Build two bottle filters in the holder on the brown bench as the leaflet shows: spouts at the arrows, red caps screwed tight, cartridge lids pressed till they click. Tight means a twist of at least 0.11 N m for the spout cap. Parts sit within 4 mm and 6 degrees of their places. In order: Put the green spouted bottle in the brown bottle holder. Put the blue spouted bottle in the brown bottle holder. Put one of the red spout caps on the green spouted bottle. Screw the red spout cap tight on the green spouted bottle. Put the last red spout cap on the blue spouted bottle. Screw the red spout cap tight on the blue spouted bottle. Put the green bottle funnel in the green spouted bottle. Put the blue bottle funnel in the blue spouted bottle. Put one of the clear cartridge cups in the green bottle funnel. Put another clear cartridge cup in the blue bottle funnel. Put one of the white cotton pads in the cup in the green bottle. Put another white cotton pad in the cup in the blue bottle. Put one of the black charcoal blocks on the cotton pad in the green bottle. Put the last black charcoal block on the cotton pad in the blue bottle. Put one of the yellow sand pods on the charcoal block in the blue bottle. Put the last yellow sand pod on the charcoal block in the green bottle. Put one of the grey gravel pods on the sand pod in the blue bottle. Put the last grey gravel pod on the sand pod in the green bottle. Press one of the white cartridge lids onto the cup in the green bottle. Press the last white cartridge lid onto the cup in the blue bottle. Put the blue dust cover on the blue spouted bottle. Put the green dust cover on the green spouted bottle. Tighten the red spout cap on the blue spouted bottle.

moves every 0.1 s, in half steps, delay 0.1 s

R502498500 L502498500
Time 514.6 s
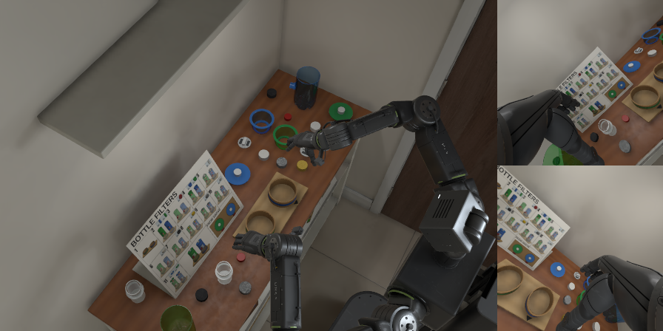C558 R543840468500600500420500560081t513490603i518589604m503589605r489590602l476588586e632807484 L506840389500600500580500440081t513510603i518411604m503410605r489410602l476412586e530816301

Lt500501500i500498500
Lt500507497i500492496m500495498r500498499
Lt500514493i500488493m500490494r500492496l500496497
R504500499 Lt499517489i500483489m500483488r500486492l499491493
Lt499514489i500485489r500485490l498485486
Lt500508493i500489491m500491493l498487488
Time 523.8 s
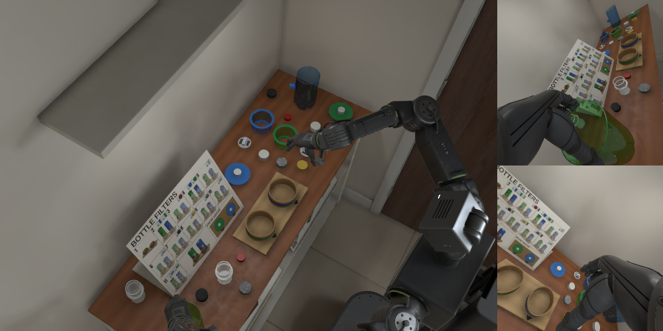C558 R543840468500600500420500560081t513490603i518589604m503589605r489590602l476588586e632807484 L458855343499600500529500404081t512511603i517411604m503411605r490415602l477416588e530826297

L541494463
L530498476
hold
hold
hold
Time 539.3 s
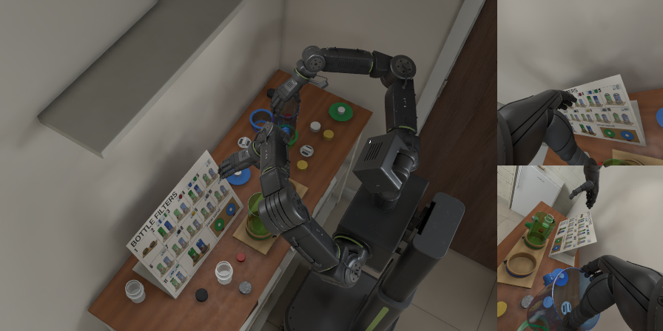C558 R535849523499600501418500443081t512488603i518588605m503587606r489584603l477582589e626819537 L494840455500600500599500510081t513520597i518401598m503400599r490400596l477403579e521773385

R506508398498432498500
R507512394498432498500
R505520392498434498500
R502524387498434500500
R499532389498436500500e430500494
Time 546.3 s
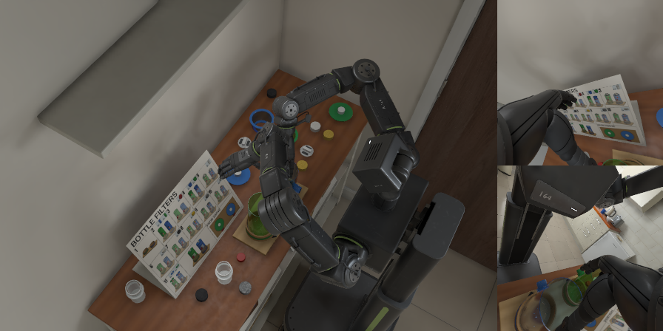C558 R534865477500600499502499400081t513487602i520591604m505593604r491541580l480548584e597821534 L494840455500600500599500510081t513520597i518401598m503400599r490400596l477403579e521773384

Rr500500492l500498486
Rr500500495l500500497
Rl500500498
R502498512502506500500t500511502i500496500m500495500l500501497
R506494541502518500500t500516502i500491500m500489500
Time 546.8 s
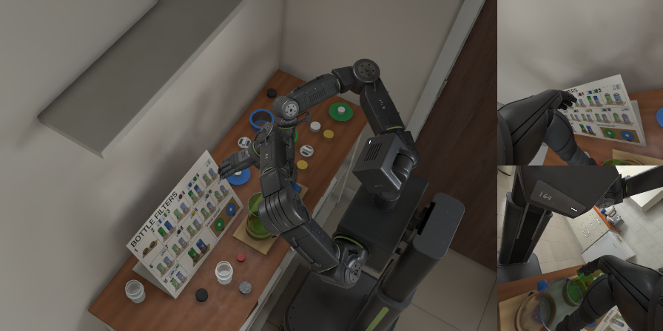C558 R534865478500600499502499400081t513490603i520586605m505590605r491534557l482532552e597821534 L494840455500600500599500510081t513520597i518401598m503400599r490400596l477403579e521773384

R511496580502532500500t500515501i500491500m500488500
R518500618500546500500t500505500m500488500
R520512644500554500500t500503500i500495499m500495500e596518519
R522526659500558500500i500498500m500495500
R522540661502558500500i500497500
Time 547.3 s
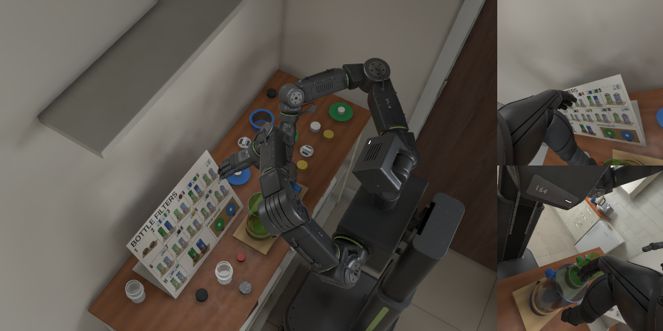C558 R536865493500600499482499402057t513505605i519575606m505574605r491534556l482533550e608823537 L494840455500600500599500510081t513520597i518401598m503400599r490400596l477403579e521773384

R520550660502556500500t500504500i500501500m500498500r500500499
R518558658502554500500t499500500i501500500m500499500
R516564658502552500500t500502500m500498500e542526502
R515570656502550500500t500506500i500496500m500496500r500500499l501500499e524522501
R515576654502548498500t500499500i500501500m501500500r500500501l501500500
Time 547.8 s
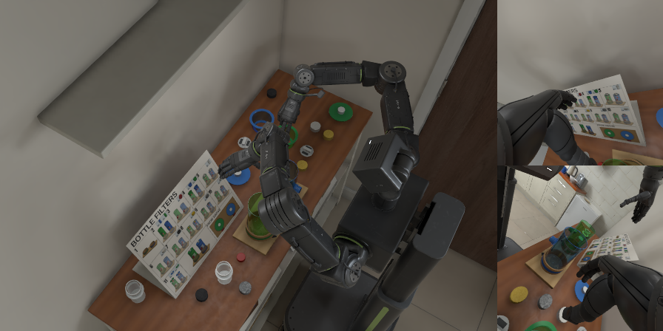C558 R539875524499600499447499415053t513507605i520573606m505572605r491534555l482533550e623829538 L494840455500600500599500510081t513520597i518401598m503400599r490400596l477403579e521773384

R513582649504546501500t500498500i500499500m500501500r500500501
R512590643504544501500m500502500
R513598637504544501500
R512606631504542499500
R510606617504540501500
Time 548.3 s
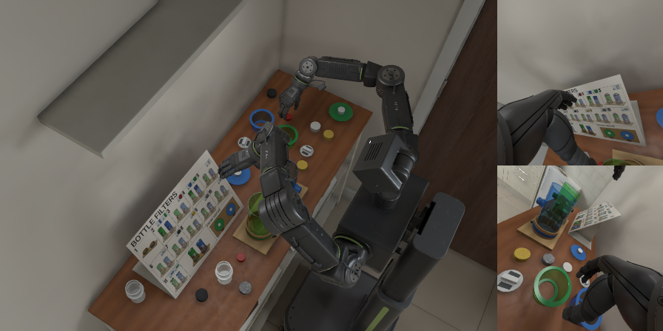C558 R541889550499600499426499433052t513507605i520572606m505571605r491534556l482533550e623834539 L494840455500600500599500510081t513520597i518401598m503400599r490400596l477403579e521773384

R509598596504534501500e450542499
R506578570504526501500
R504548541
hold
hold
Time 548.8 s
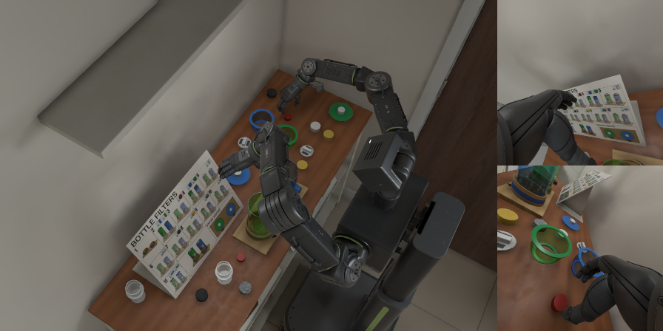C558 R543908571500600500412500452052t513507605i520572606m505571605r491534556l482533550e615842538 L494840455500600500599500510081t513520597i518401598m503400599r490400596l477403579e521773384

hold
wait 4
R499496496
hold
hold
hold
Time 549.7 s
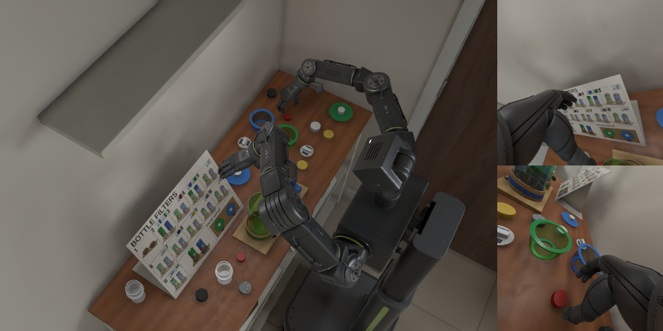C558 R543909572500600501412500453052t513507605i520572606m505571605r491534556l482533550e615842538 L494840455500600500599500510081t513520597i518401598m503400599r490400596l477403579e521773384

R501508494498500500500
R501522492t500502500i500498500m500497500
R501540492t500504500i500496500m500495500
R501550494
R503556496t500499500i500500499m500499500
R501554496t500505499i500498499m500497499r500500499
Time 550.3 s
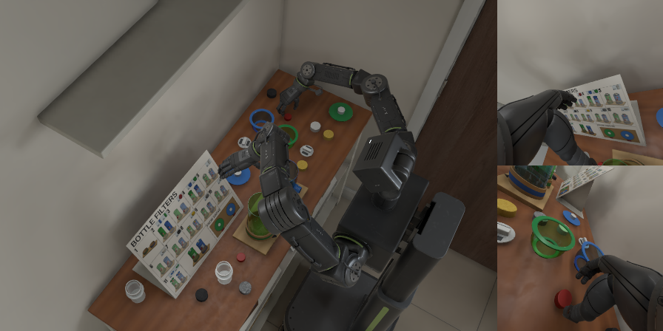C558 R542914571500600500412500453045t513510605i520568606m505567605r491534556l482533550e613845538 L494840455500600500599500510081t513520597i518401598m503400599r490400596l477403579e521773384

R500544498t500501500i500498500m500499500r501500500
R500532498t500505499i500497500m500497499r500500499
R501520496t500499500i500499500m500501500r500500501
Rr499500500
Rt500499500
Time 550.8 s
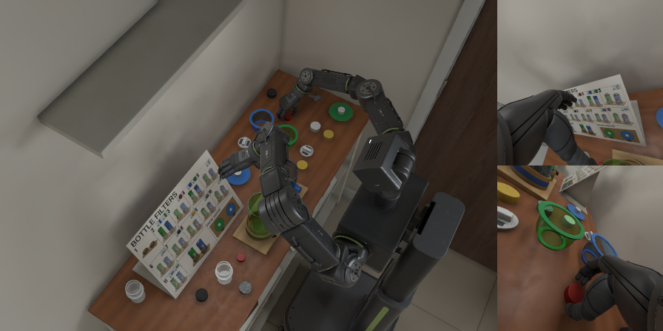C558 R542923571500600499412500453040t513513604i520566605m505565605r492534555l482533550e610850537 L494840455500600500599500510081t513520597i518401598m503400599r490400596l477403579e521773384

Rt500503500i500497500m500498500
Rt500505500i500495500m500496500
Rt500505500m500496500r501500500
Rt500504500i500496500m500496500
Rt500504500i500496500m500496500
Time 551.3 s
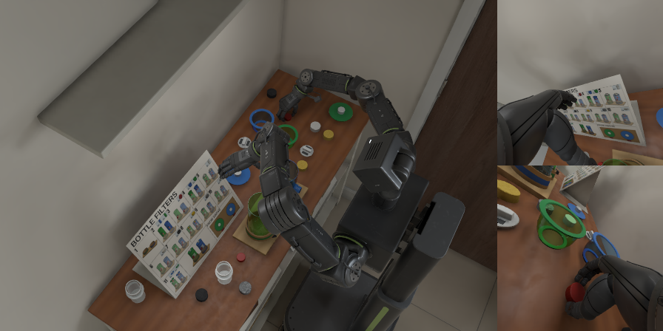C558 R542923571500600500412500453034t513516604i520562605m505563605r491534556l482533550e610850537 L494840455500600500599500510081t513520597i518401598m503400599r490400596l477403579e521773384

Rt500504500i500496500m500496500
Rt500504500i500496500m500496500
Rt500499500i500498500m500501500
Rt500506499m500498500r500500499
Rt501514497i499495499m500495499r500500497l500500498
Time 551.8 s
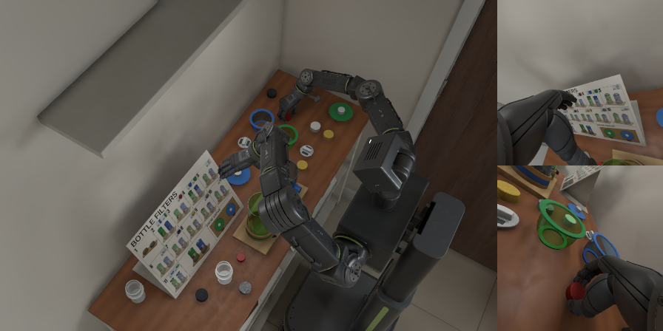C558 R542923571500600500412500453028t513518605i520558605m505559605r492534556l482533550e610850537 L494840455500600500599500510081t513520597i518401598m503400599r490400596l477403579e521773384

R502494498t501519495i499493498m500492497
R502478498i499492498l500500498
R500460498t501517495i499490498m500490497r500500498l500500498
R501440496r500500498
R501430496r499500498l501500498
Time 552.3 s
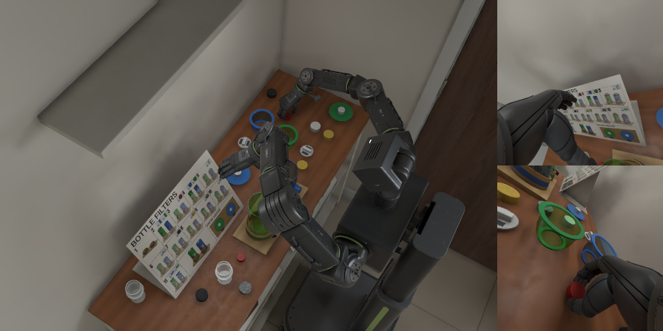C558 R543921571500600500412500453025t513521604i521558605m505559605r492534552l482533547e611849537 L494840455500600500599500510081t513520597i518401598m503400599r490400596l477403579e521773384

R501434496r499500498
R501446496r500500498l500500498
R501466496
Rt502518495i498491497r500501498l500500498
hold
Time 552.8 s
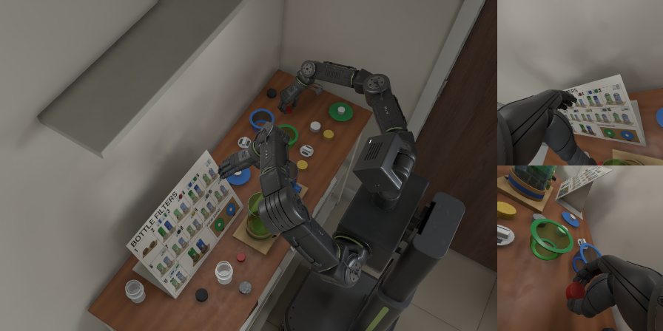C558 R543910571500600500412500453025t513521604i521557606m506558605r492534549l482533545e615844538 L494840455500600500599500510081t513520597i518401598m503400599r490400596l477403579e521773384

hold
hold
Rr500501499l500501500
B497505495
B491513485
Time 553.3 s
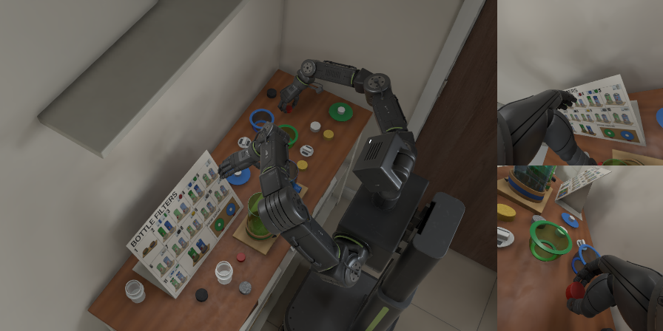C558 R542910571500600500412500453025t513521604i520557605m506558605r492535548l482533543e615843538 L494840455500600500599500510081t513520597i518401598m503400599r490400596l477403579e521773384

B484523473
B477533464
B472541455
B468548447
B465553441
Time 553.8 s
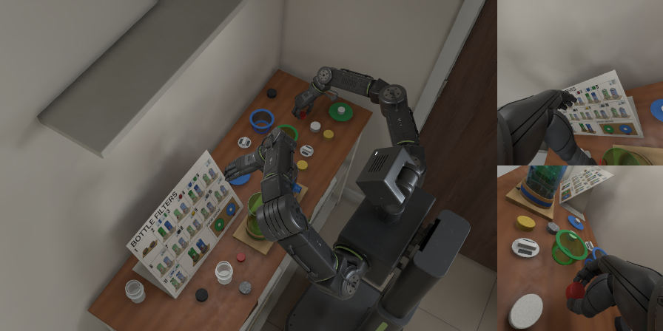C558 R559910561500600500407500462025t513521604i520557605m506558605r492535547l482534543e629843521 L500840451500600500600500500081t513520597i518401598m503400599r490400596l477403579e520773377

R500500500 B463558437
B462559435
B462559435
B463557437
B465553441
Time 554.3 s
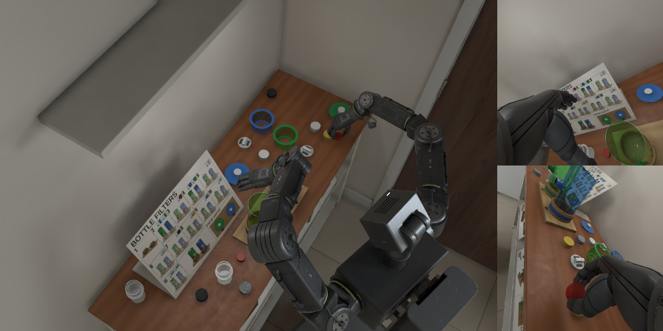C558 R593909534500600500401500484025t513521604i520557605m506558605r492535547l482534543e652843480 L511840439500600500598500478081t513520597i518401598m503400599r490400596l477403579e514773363

B468547448
B473540456
B479532465
B485522475
B491512486
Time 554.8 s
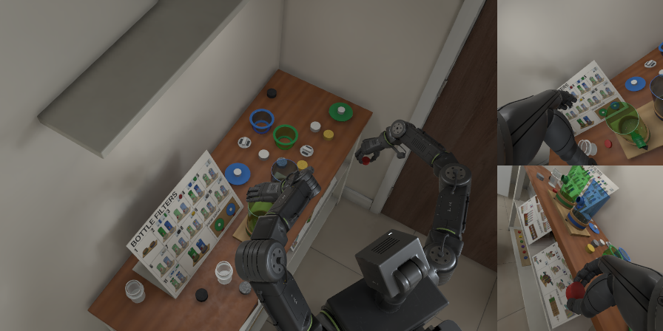C558 R615909506500600500400500501025t513521604i520557605m506558605r492535547l482534543e662844443 L517840427500600500592500461081t513520597i518401598m503400599r490400596l477403579e507773353

hold
hold
hold
hold
hold
